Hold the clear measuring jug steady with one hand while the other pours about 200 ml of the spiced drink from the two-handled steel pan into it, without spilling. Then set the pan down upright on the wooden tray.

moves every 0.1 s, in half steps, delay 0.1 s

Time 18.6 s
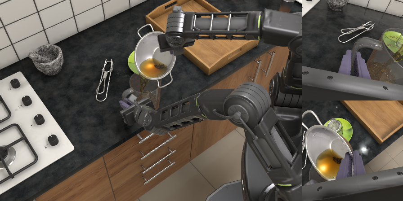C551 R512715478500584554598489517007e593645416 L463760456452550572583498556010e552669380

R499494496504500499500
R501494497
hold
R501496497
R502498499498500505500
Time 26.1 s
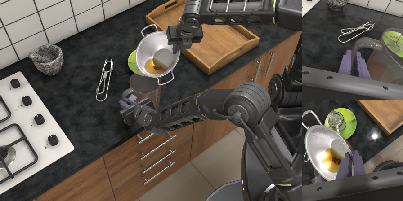C551 R515718481485592537598509518007e604643426 L463760456452550572583498556010e552669380

hold
hold
hold
hold
hold
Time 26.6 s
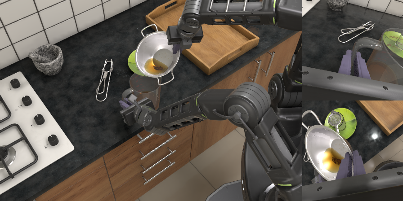C551 R515718481485592537598509518007e604643426 L463760456452550572583498556010e552669380

hold
hold
hold
hold
hold
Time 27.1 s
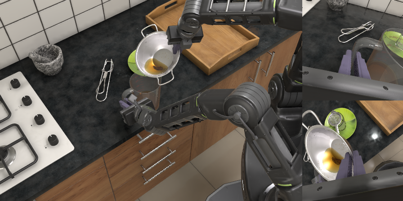C551 R515718481485592537598509518007e604643426 L463760456452550572583498556010e552669380

hold
hold
hold
hold
hold
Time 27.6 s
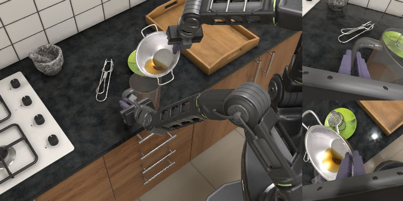C551 R515718481485592537598509518007e604643426 L463760456452550572583498556010e552669380

hold
hold
hold
R510492509 L501498497499500503518
R522490524498500505500e511500500
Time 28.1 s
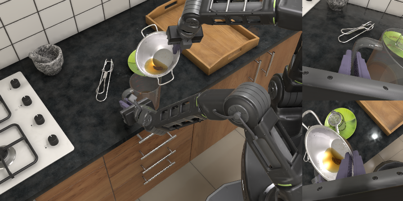C551 R515718481485592537598509518007e604643426 L463760456452550572583498556010e552669380

R537494546490500513500e525500510
R549500565483502517500e537500522 L500498500
R550506567480506521500e532502526
R545512562479512523500e522502524 L501496497
R541514557481516522500e515502522 L505494490
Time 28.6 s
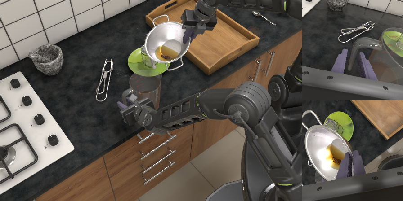C551 R525719496472593524596525513007e612643430 L463760457452550572583500556028e552669380

R539514551483520522500e511502522 L510490481
R536514548485522521500e507502517 L517482472
R533516545486524520500e505500517 L523476465
R533518545486526520500e503500518 L528472455
R534518549488528520500e501502519 L529470448
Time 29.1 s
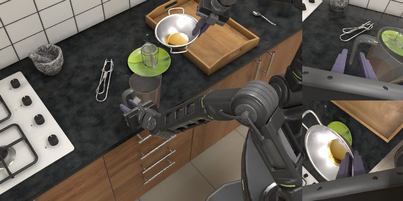C551 R535725511458589515589544488007e615643436 L467756450452550572583500556028e555664377

R537518556493530516500e496502519 L530472445500502500500
R537520561496532512500e493502520 L528474444
R535522563498534507500e487502522 L525478447
R535524563501534502500 L519482454
R533524562503534501500 L513488467
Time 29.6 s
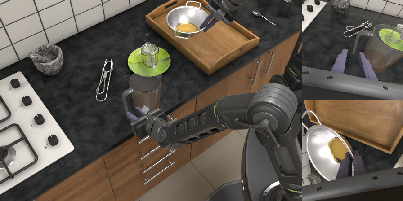C551 R545732528455586524576551459007e613643442 L474750435452550572583500555028e561655366

R530524559503534501500 L508494477
R526526554503534501500 L505496490
R520528550503534501500
R516530545503534501500 L501498497
R512532541501534502500
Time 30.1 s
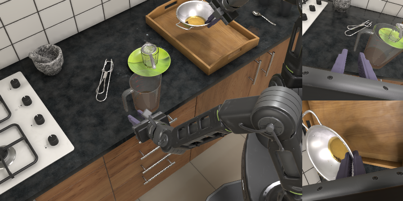C551 R552741545466586538558551436007e608644450 L475748432452550572583500555028e562653362

R507534536501534502500
R504536533503534501500
R503544529503528501500
R503550525503522503500
R503552518503512503500
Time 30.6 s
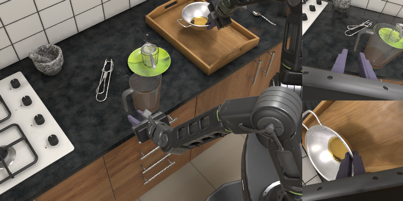C551 R554753555480586546536551421007e604647461 L475748432452550572583500555028e562652361

R502548510
R500540504
R500530500
R501518497
R503508497
